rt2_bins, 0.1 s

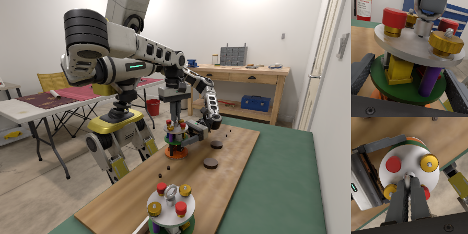R 345 -48 172, 0 0 -100, -44 -90 0, 6. L 347 -47 85, -38 -92 -9, -93 38 1, 94. Base. Camera 704 -578 424, -52 77 -36, 83 55 -2

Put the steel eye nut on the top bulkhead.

0 128 128 127 128 128 84 255 128 128 128 128 128 128 59 128 128 128
